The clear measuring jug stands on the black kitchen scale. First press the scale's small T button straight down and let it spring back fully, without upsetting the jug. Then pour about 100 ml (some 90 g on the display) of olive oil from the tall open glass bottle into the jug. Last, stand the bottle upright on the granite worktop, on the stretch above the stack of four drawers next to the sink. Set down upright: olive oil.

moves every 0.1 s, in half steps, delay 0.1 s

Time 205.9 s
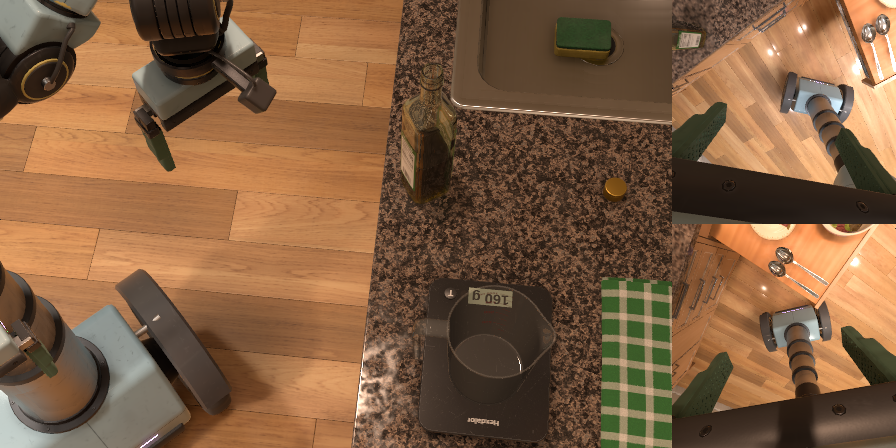C564 R412725318501600501421501438110e338686315 L459724392500600499421500439110e446687463

hold
L502502500
L508508499498500498500
L518518496496502498500e517518504
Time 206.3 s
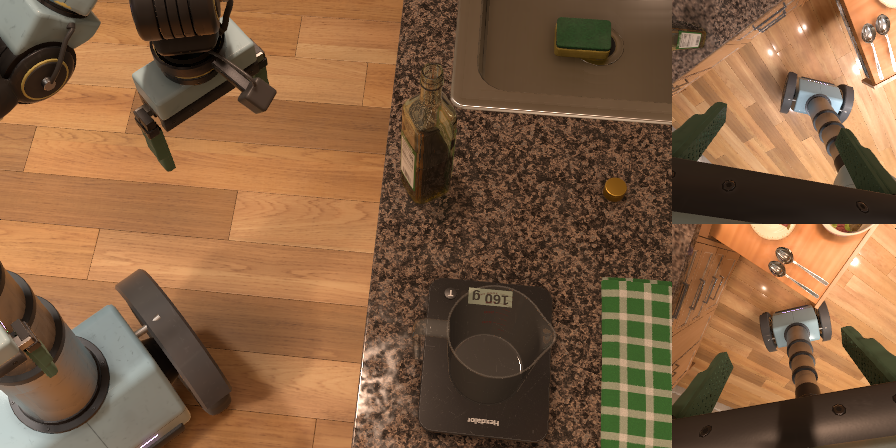C564 R412725318501600501421501438110e338686315 L459725392500600499421500439110e446687463

L528528495494504497500e527530507
L539540491491506495500e535544510
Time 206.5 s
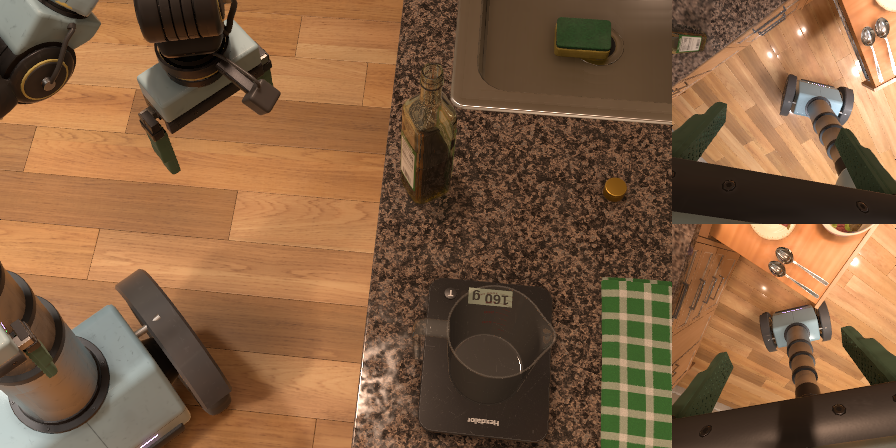C564 R411725318501600501421501438110e338686315 L460726392501600498421499439110e448689464

L549550490487506493500e540556515
L555560487483506492500e543570519
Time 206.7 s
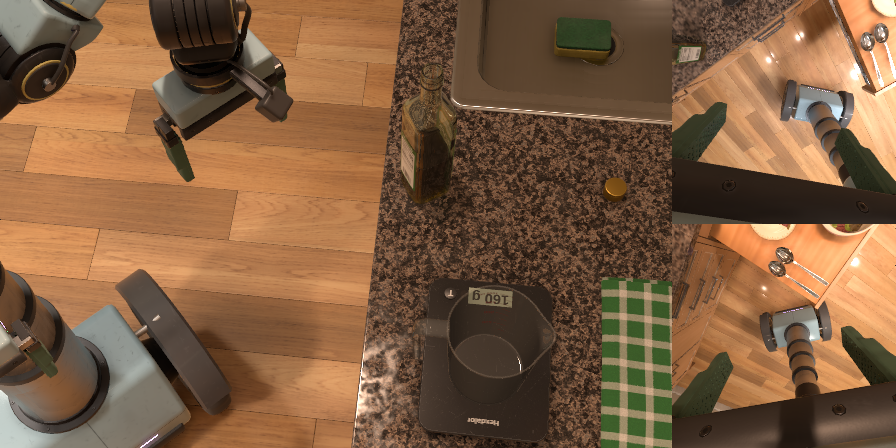C564 R412725318501600501421501438110e338686315 L464730391503600495419499441110e452693465

L561568487481506490500e543580521
L563574487478504488500e541592523
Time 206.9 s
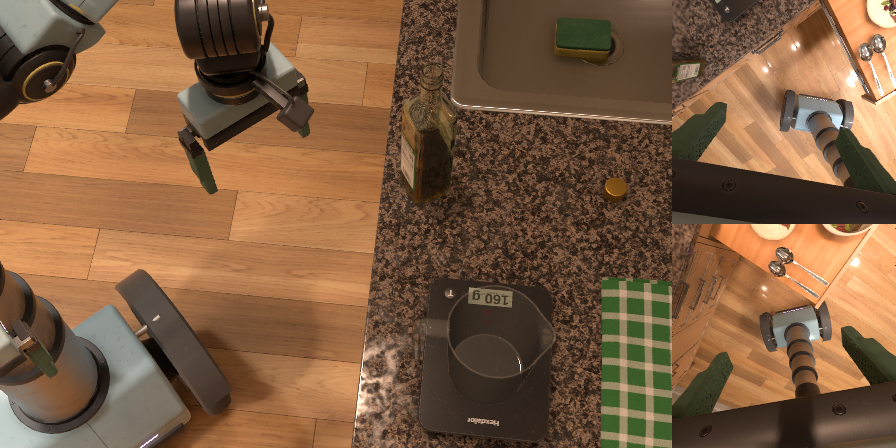C564 R412725318501600501421501438110e338686315 L470737389505599489418497443110e456700467

L563578485476502487500e535602526
L561580487474502485500e526610529
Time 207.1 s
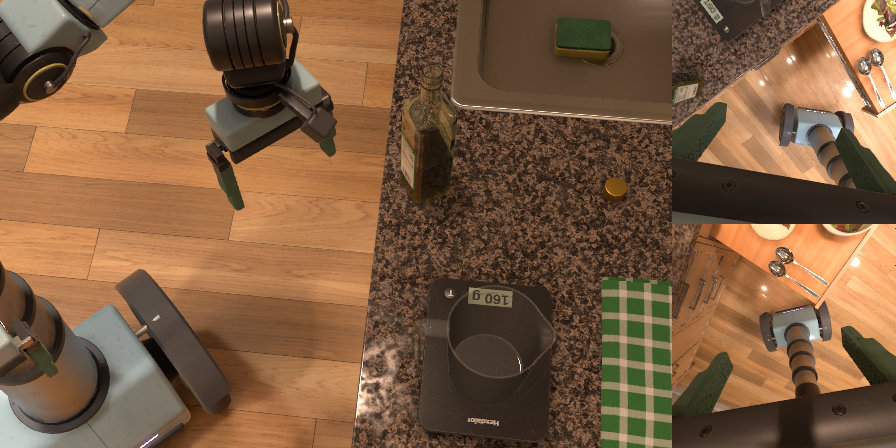C564 R412725318501600501421501438110e338686315 L477744388508598481417496444110e461710469

L557578491474500483500e514612533
L554574498474496483500e504612532
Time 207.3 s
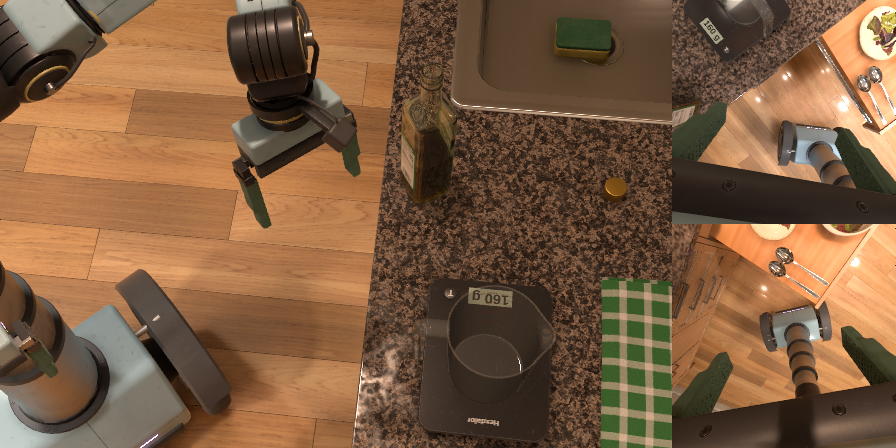C564 R412725318501600501421501438110e338686315 L484753386513595472416495445110e464722472

L551570502476494481500e494614533
L547564507478492480500e484606534
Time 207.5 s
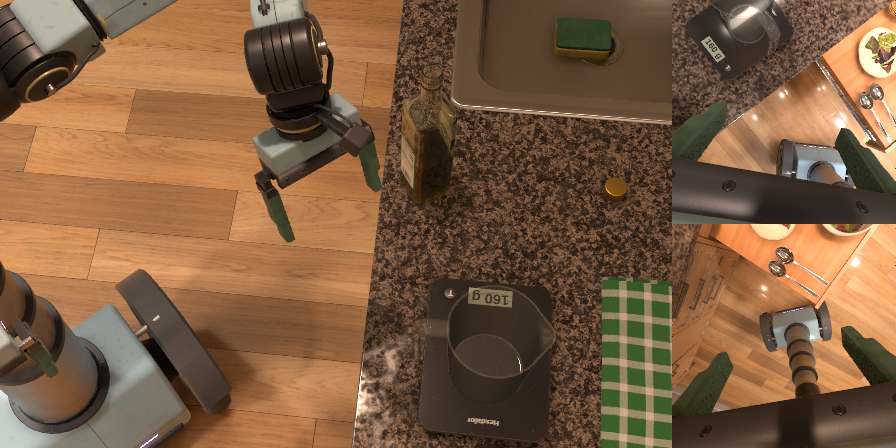C564 R412725318501600501421501438110e338686315 L490761386519591463417495445110e464734476

L540556513478490482500e475598527
L535548520482490482500e467588530
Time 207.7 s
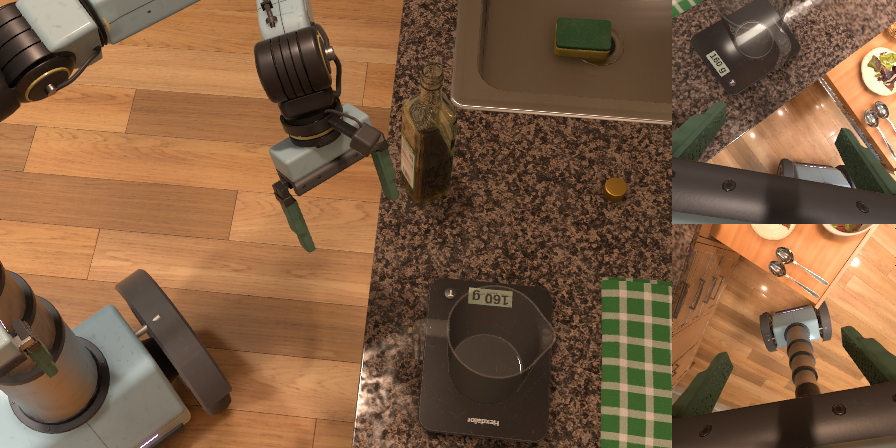C564 R412725318501600501421501438110e338686315 L494766386525587457418496444110e463745479

L531538521484490482500e466578522
L525534521488490485500e466562522
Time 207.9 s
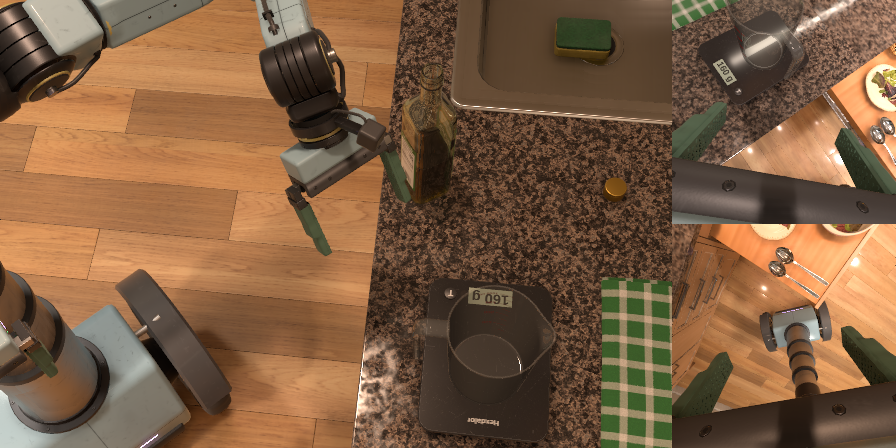C564 R412725318501600501421501438110e338686315 L499773388534580451420497440110e459755482

L518528520493492489500
L512518517495492491500
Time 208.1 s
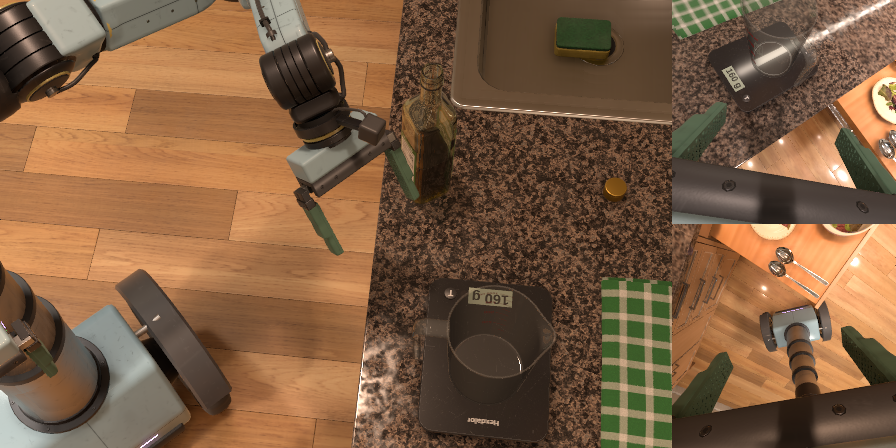C564 R412725318501600501421501438110e338686315 L502777390540576448422498437110e456762484

L508512513495494495500
hold
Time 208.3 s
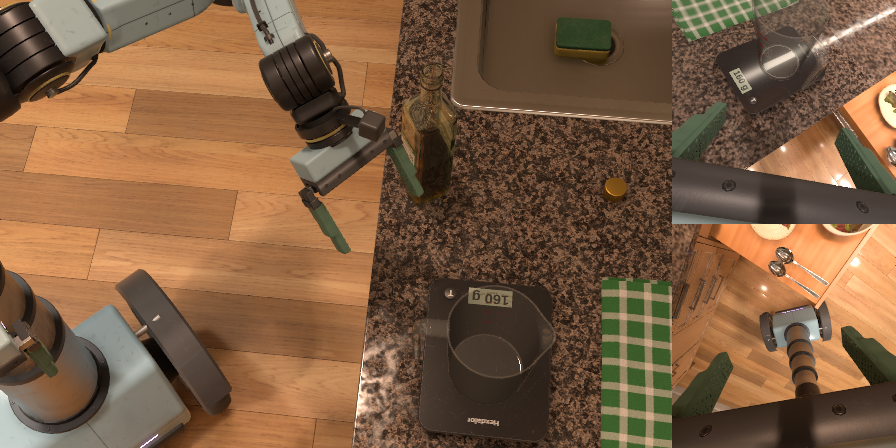C564 R412725318501600501421501438110e338686315 L503779392544573448424500435110e453766486

L502502502
hold
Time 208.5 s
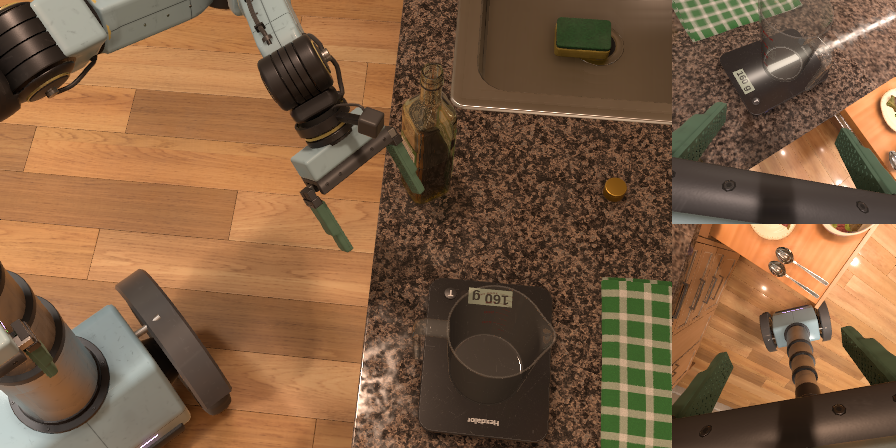C564 R412725318501600501421501438110e338686315 L503780393545572447425499434110e452768486

hold
hold
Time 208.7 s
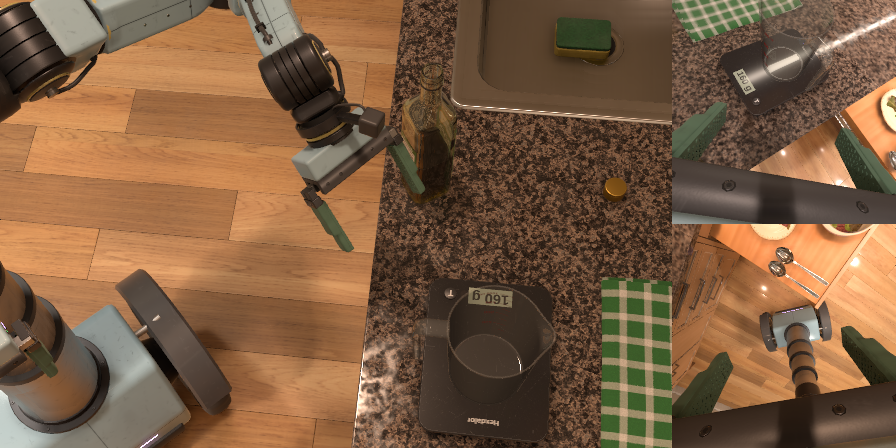C564 R412725318501600501421501438110e338686315 L504780393545572448425500434110e452767486

L506508497502496500460
L513520494502492500460
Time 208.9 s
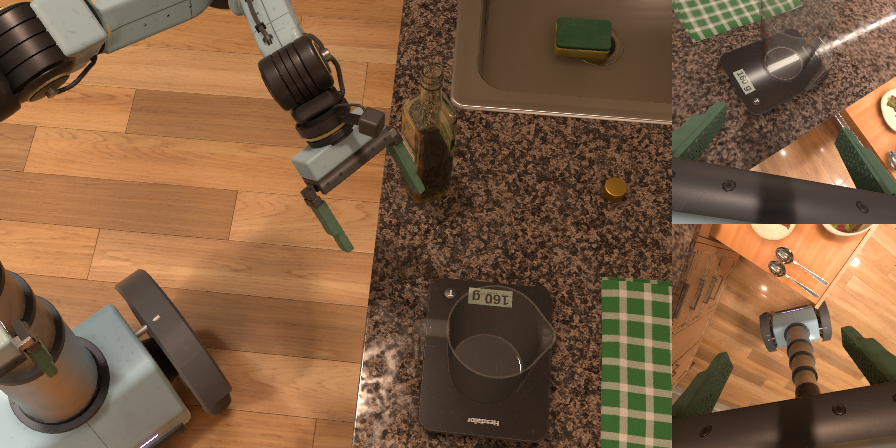C564 R412725318501600501421501438110e338686315 L504780393546572448425500434110e452767486

L527536491502486504460
L539550489503480506460
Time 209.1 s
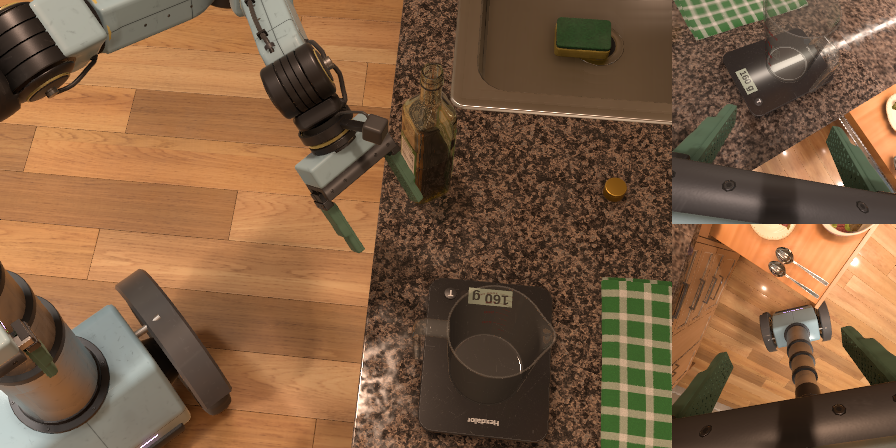C564 R412725318501600501421501438110e338686315 L506783392547573450428500431084e453766486

L546564484505474505460
L552572482505470507460
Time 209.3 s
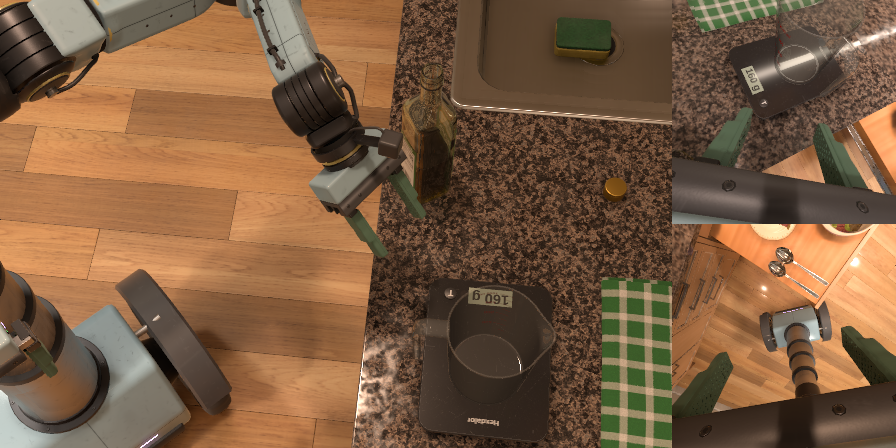C564 R412725318501600501421501438110e338686315 L510789391549575455434499425055e455763484

L553570486505468505460e558352443
L551566488505470505466e556338411
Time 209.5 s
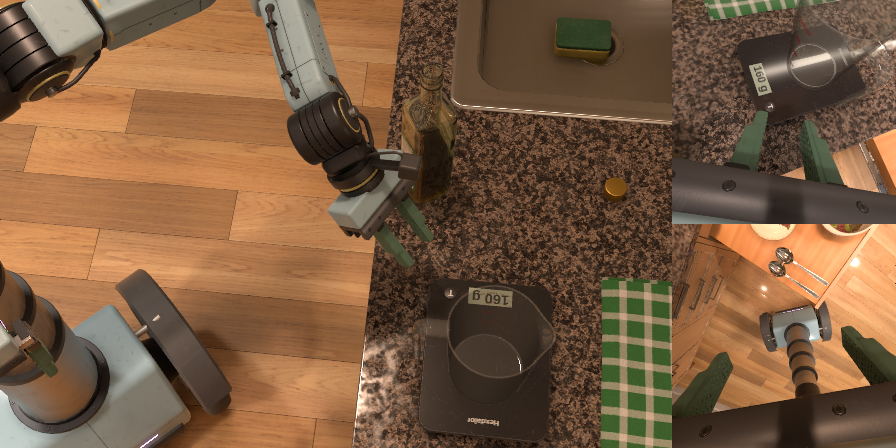C564 R412725318501600501421501438110e338686315 L516797389552577463443499418027e461753481

L545566487505474507500e548384392
L538568481505476507500e538442395
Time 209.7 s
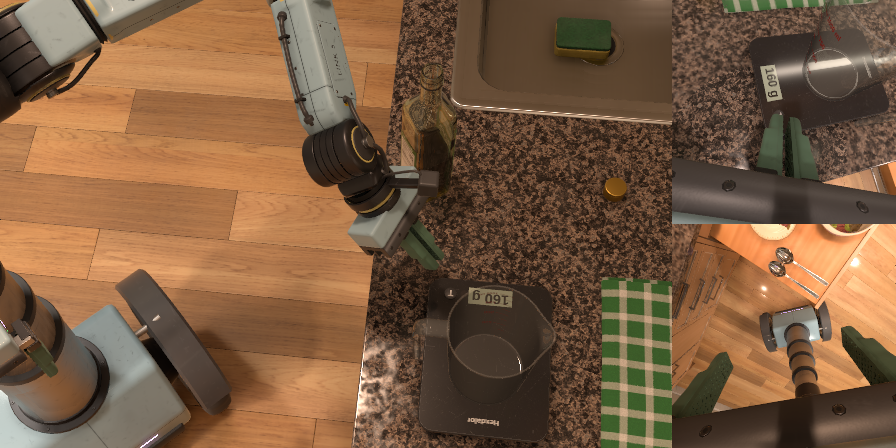C564 R412725318501600501421501438110e338686315 L522804388554579470452500412000e467735472

L528558485502482504500
L517548490500488502500
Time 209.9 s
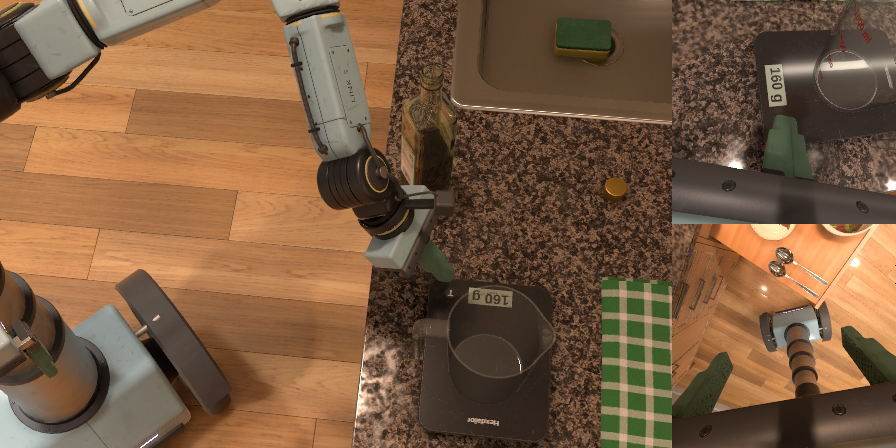C564 R412725318501600501421501438110e338686315 L526811386555580476460500409000e471728460

L510532497500494502500
L504518500
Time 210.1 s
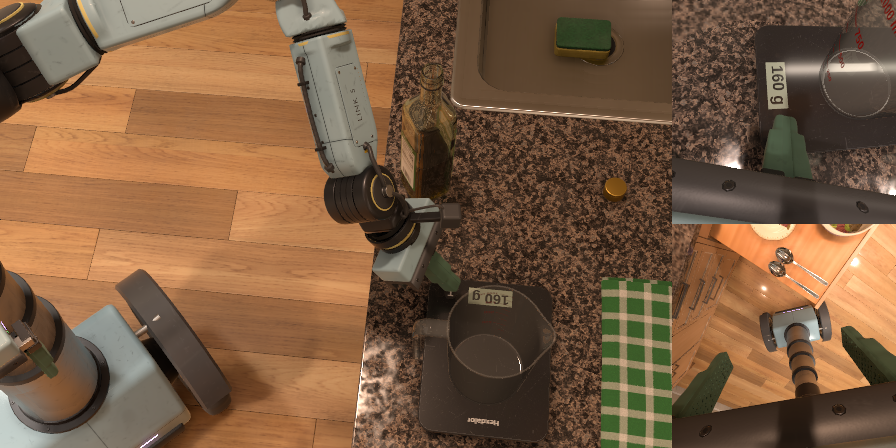C564 R412725318501600501421501438110e338686315 L527816385555581478463500407000e473728454

L500508500
hold
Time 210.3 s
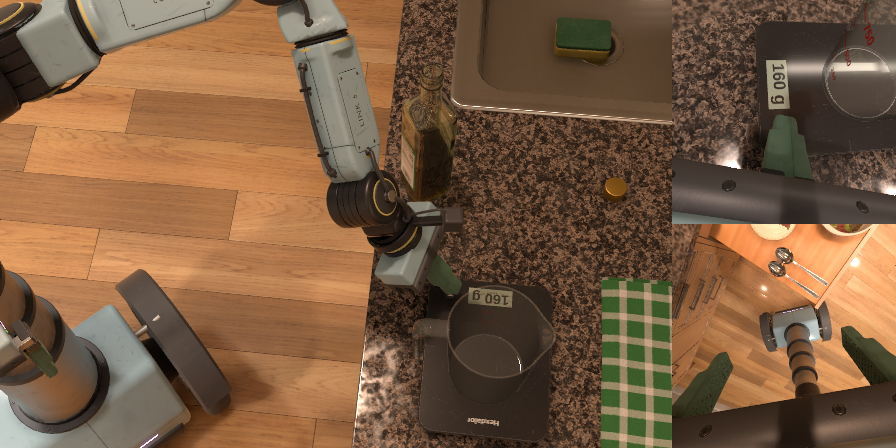C564 R412725318501600501421501438110e338686315 L528817385555581479463500407000e473729452

hold
L500500500
L502504498
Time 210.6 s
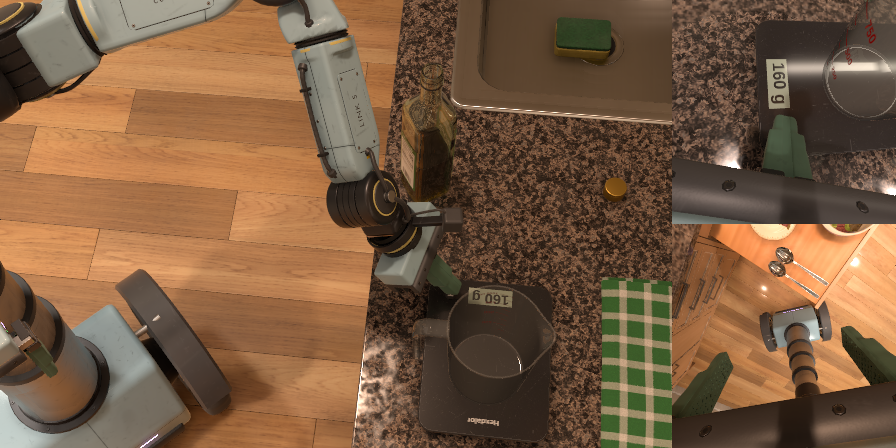C564 R412725318501600501421501438110e338686315 L527817385555581479463500407000e473729452

L504506498
L506508497
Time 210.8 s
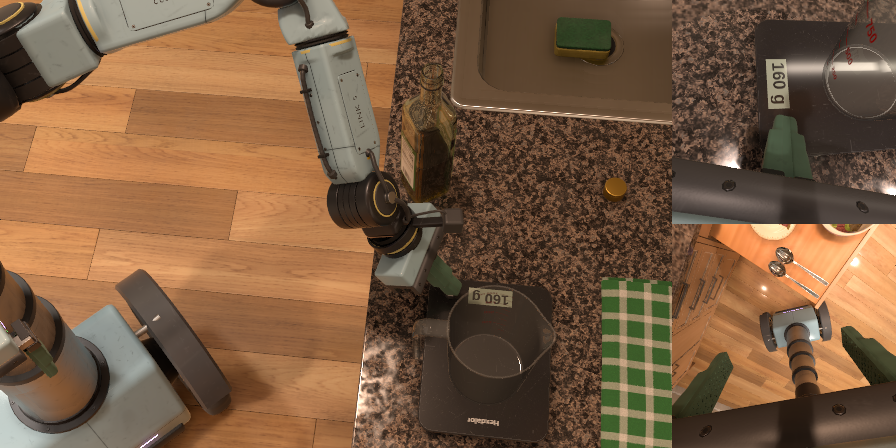C564 R412725318501600501421501438110e338686315 L528818385555581479463500407000e474729452

L506508499e502494486
L506506499e502488482
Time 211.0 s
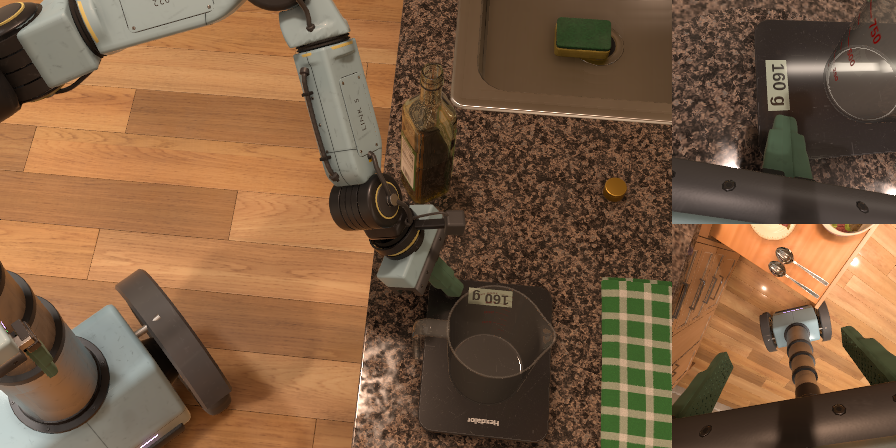C564 R412725318501600501421501438110e338686315 L528819385555581479463500407000e474729451

L506506497e502490482
L506508497
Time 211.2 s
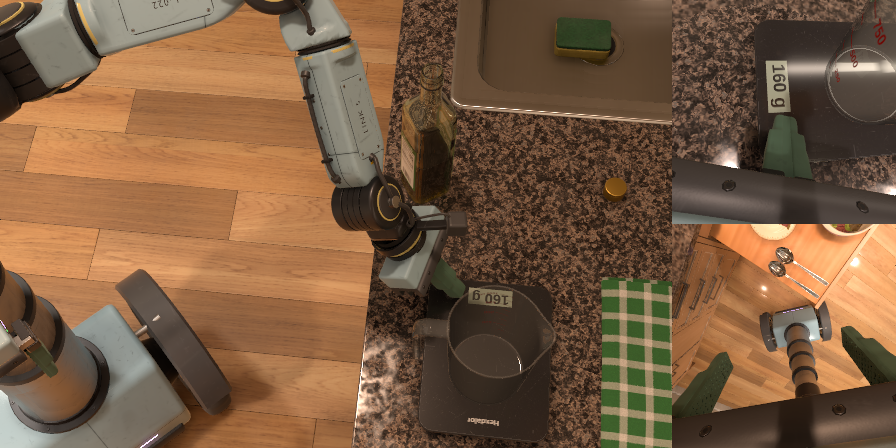C564 R412725318501600501421501438110e338686315 L529819384555581479463500407000e474728449

L504508500
L502508500
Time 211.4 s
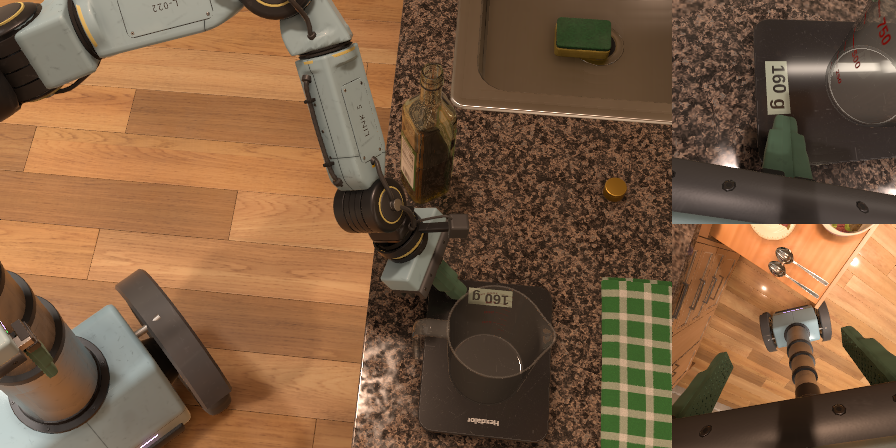C564 R412725318501600501421501438110e338686315 L530820384555581479463500407000e474728447

L500510500
L500512500
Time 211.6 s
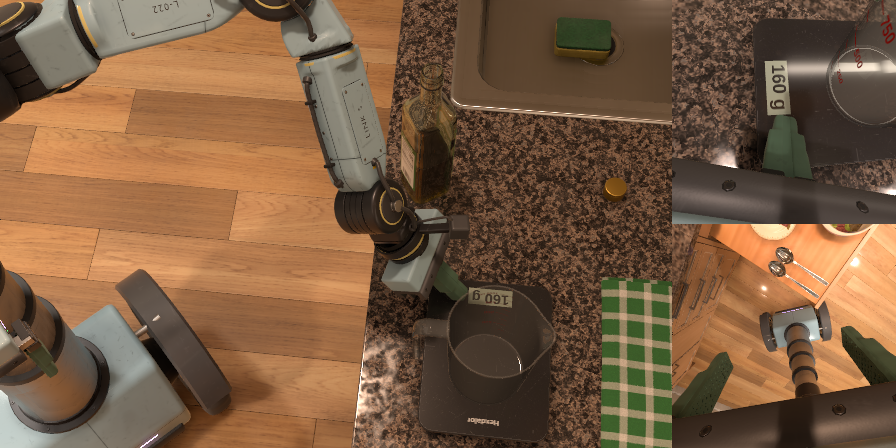C564 R412725318501600501421501438110e338686315 L530821384555581478463500407000e474728447

L500500500
hold
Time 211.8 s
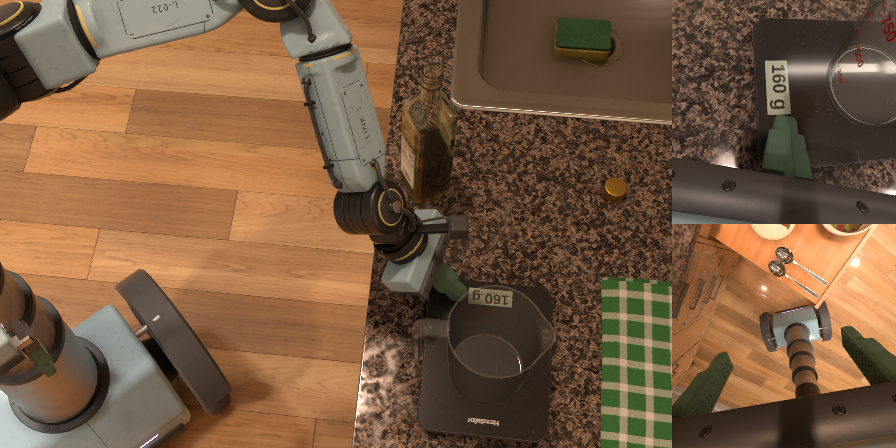C564 R411725319501600501421501438110e338686315 L530821384555581478463500407000e474728446

hold
hold
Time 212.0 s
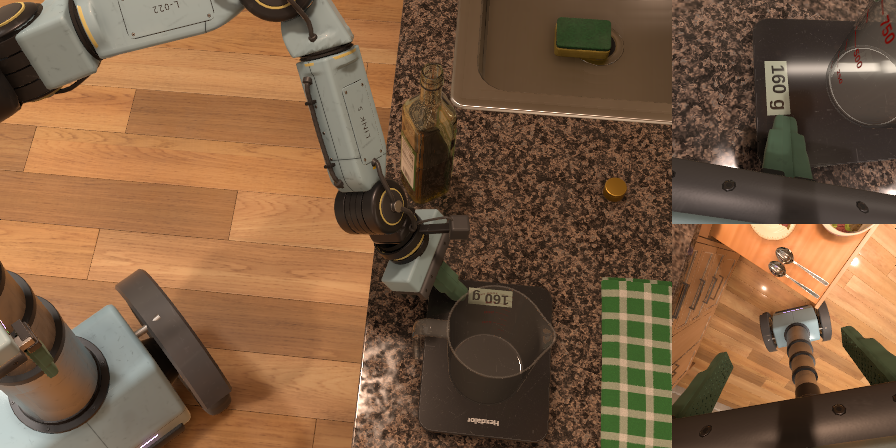C564 R412725318501600501421501438110e338686315 L530821384555581479463500407000e474728447

hold
hold
L500492502500500500510
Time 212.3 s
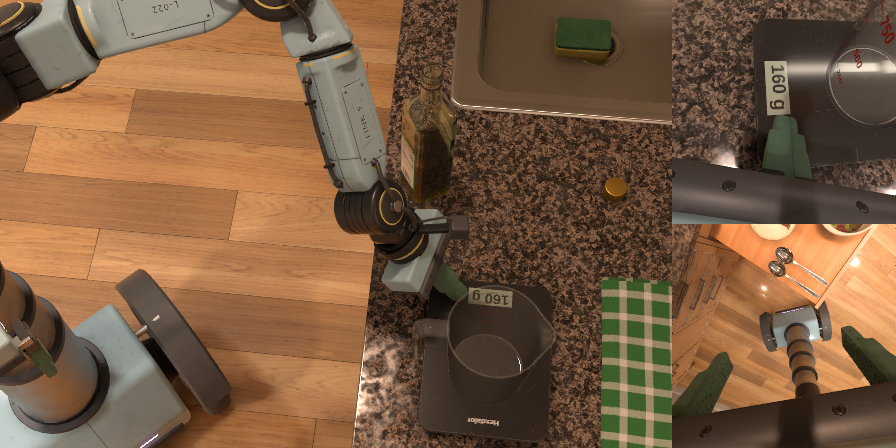C564 R412725318501600501421501438110e338686315 L530821384555581478463500407000e474728447

L496482504500498498511
L491470509499494494500
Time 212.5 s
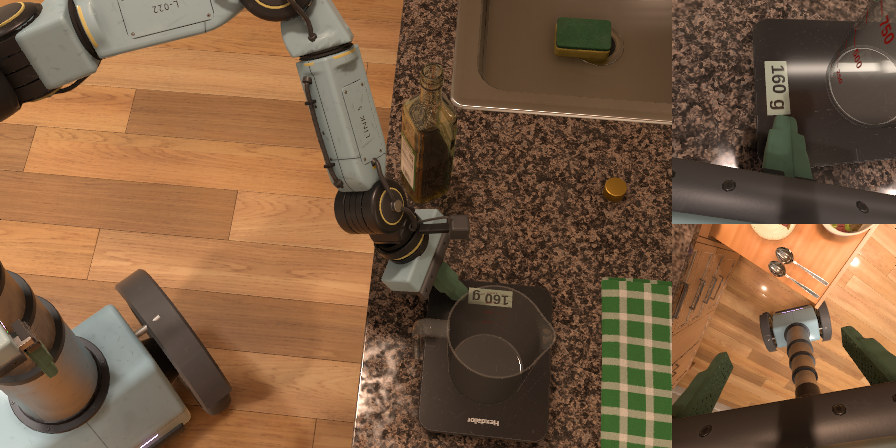C564 R412725318501600501421501438110e338686315 L530820384555581479463500407002e474728447

L486464514501490488508
L479462523502484482500
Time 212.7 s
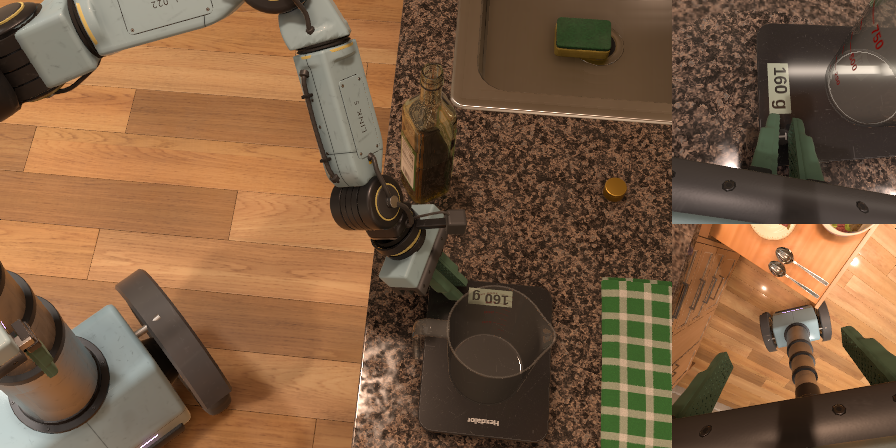C564 R412725318501600501421501438110e338686315 L529817385557580479465501406011e474727450

L471466530501478478508
L468468534501476476500
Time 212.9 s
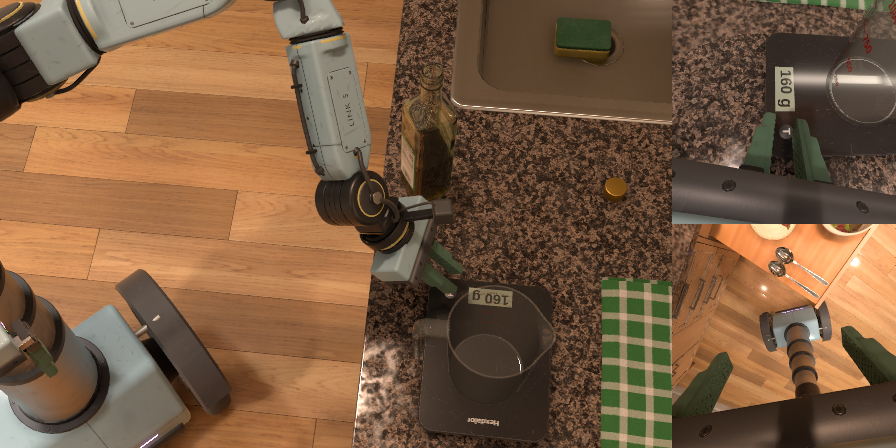C564 R412725318501600501421501438110e338686315 L527813387563576483470503405019e473727453

L466472534501476474510
L466472536501476472500
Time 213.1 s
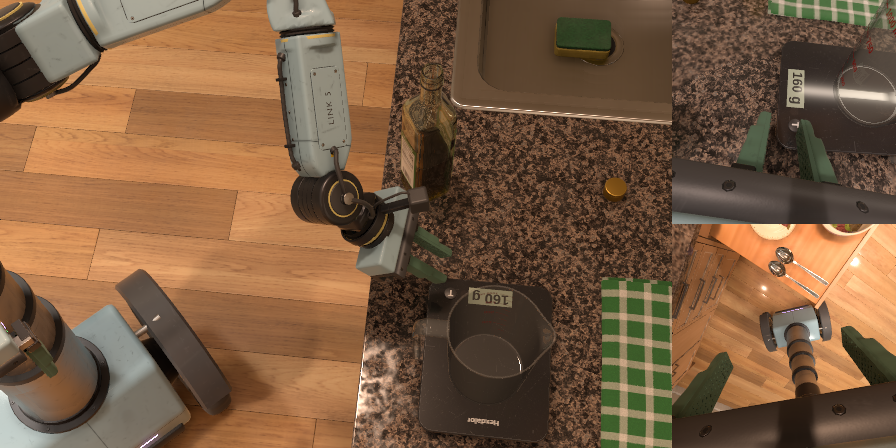C564 R412725318501600501421501438110e338686315 L523810391570570489479506402027e472728457

L464472536501476472518
L468472540501474474500
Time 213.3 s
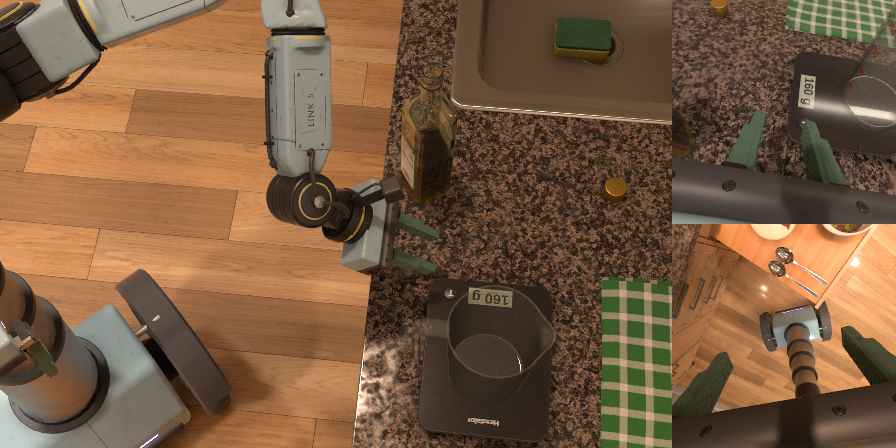C564 R412725318501600501421501438110e338686315 L520807394576565494486507401037e472729458

L473472541501474474522
L479474545503476473500
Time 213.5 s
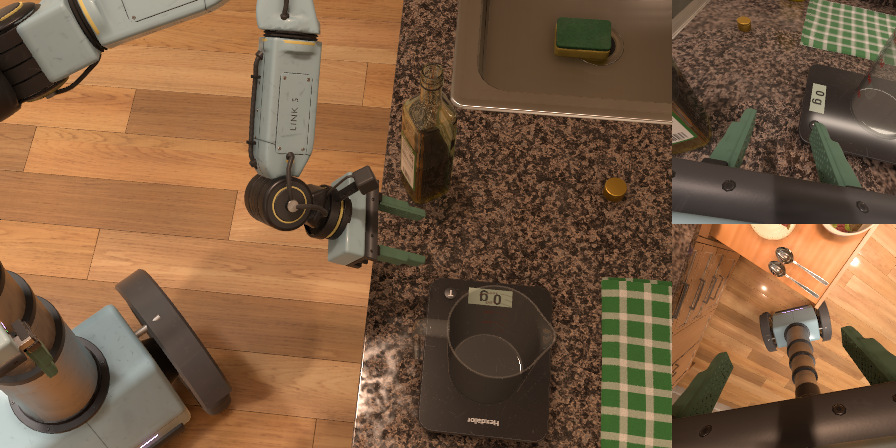C564 R412725318501600501421501438110e338686315 L516804399584555504499508400055e472730458

L484472548503476473522e505490475
L488472552503474473500e505484473
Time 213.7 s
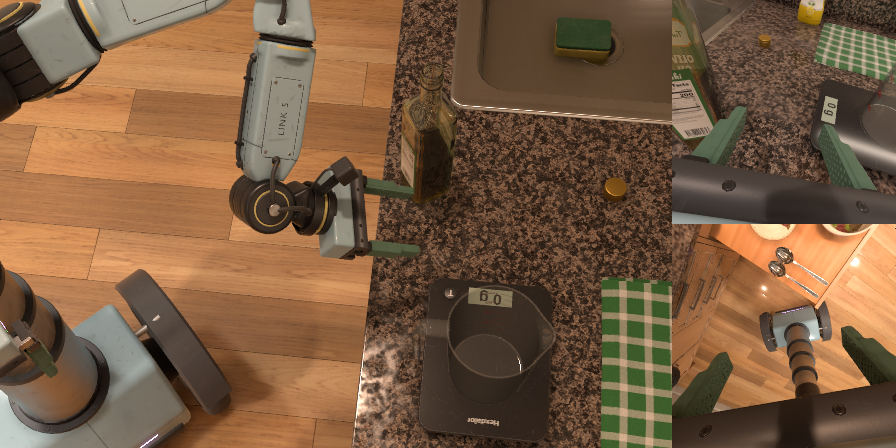C564 R412725318501600501421501438110e338686315 L513801404588546512509508401073e472730457

L488470552501474472522e505484471
L488472554501474472500e505494477
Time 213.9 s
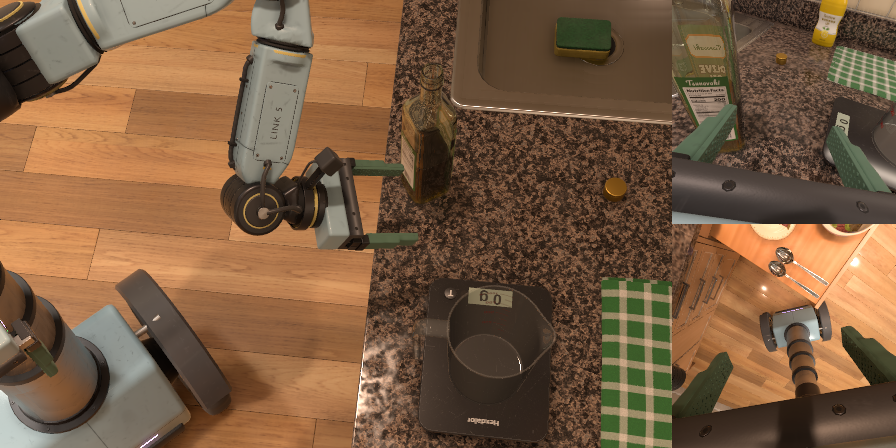C564 R412725318501600501421501438110e338686315 L512798410590538520519507402091e473728454

L490470552503476473500e504500483
L490476548503478475500e504502485
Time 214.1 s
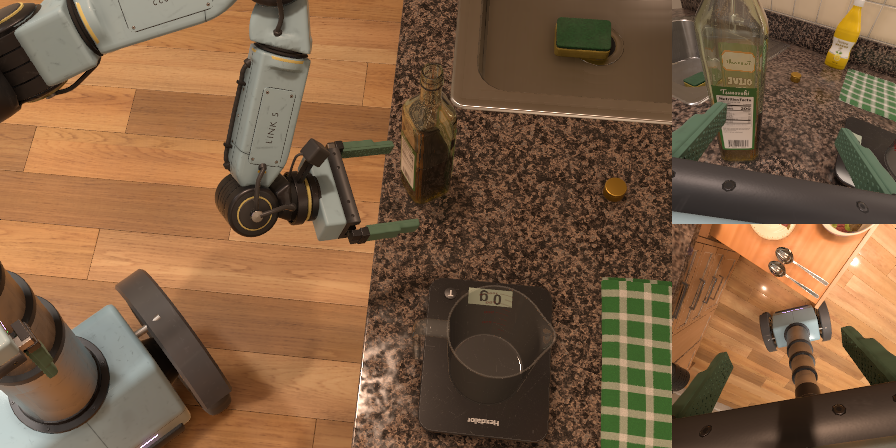C564 R412725318501600501421501438110e338686315 L510794415592528529529505404110e473727452

L491480539502480480500e503502488
L493484527500486486500e502490482
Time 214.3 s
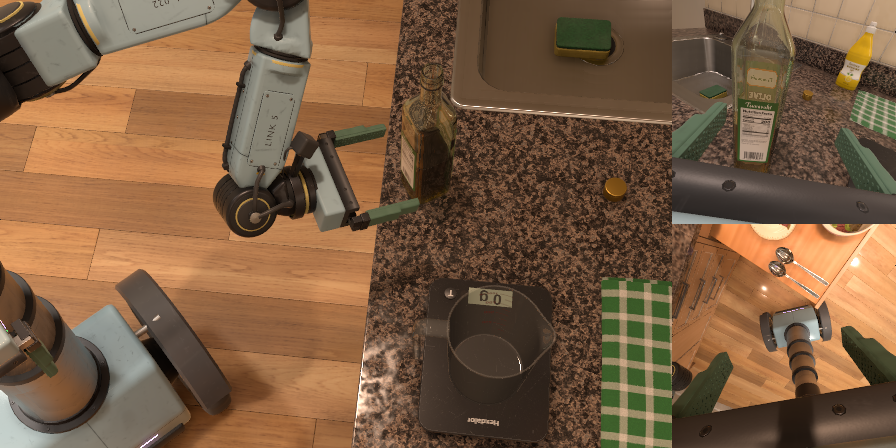C564 R412725318501600501421501438110e338686315 L510792419591521535535503406110e474728450

L496490519501492492500e501480474
L497494508500496496500e499486478
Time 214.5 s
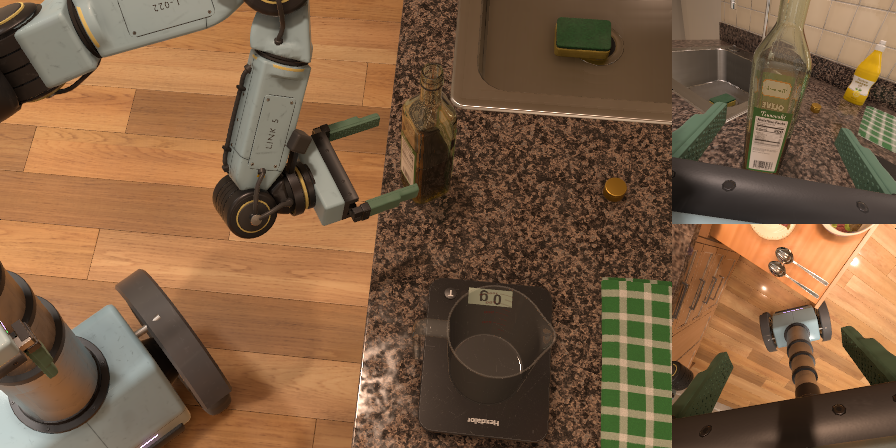C564 R412725318501600501421501438110e338686315 L509790424590514542542501409110e474727449

L498498502500498498500
hold
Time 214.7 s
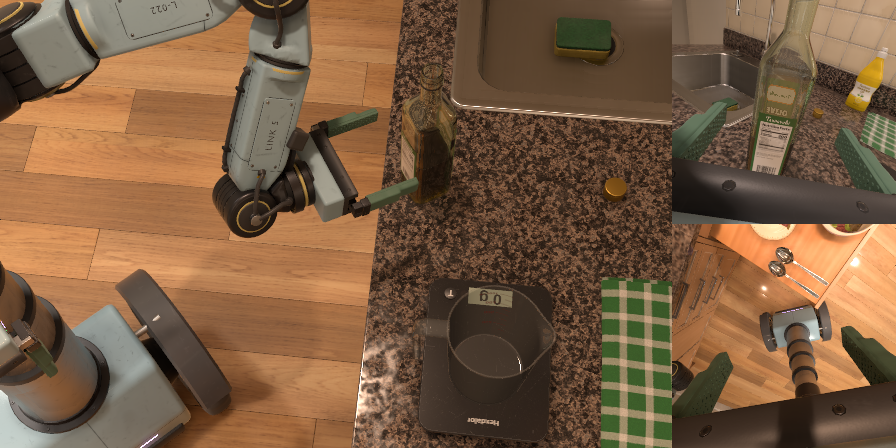C564 R412725318501600501421501438110e338686315 L508789425589513543543500410110e474725446

hold
L515502508
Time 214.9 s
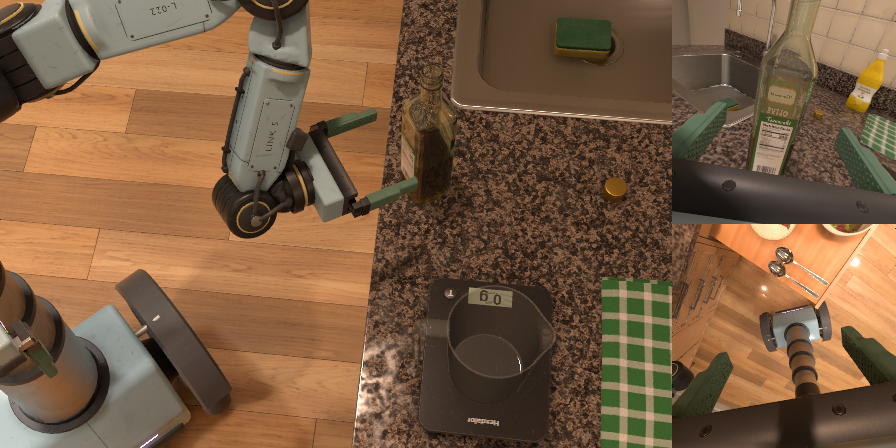C564 R412725318501600501421501438110e338686315 L508789425589512543544500410110e474725446

L532506518
L550508530
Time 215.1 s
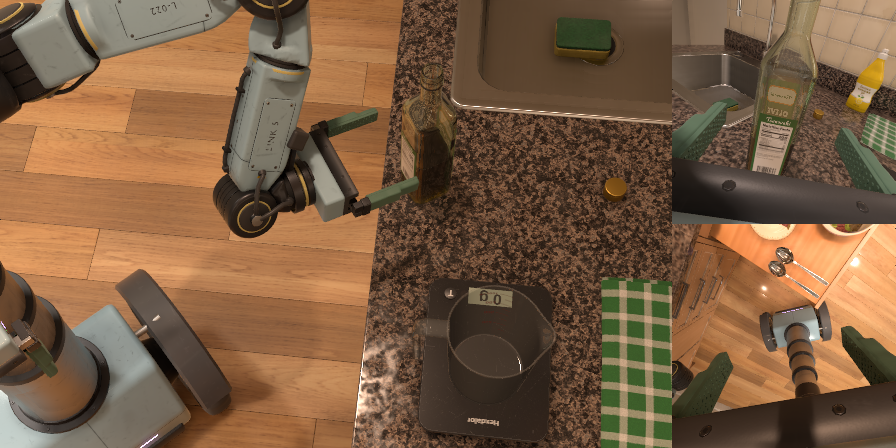C564 R412725318501600501421501438110e338686315 L509789425589512543544500410110e474725447

L559510537500500500484e493496529
L557508536e494496521
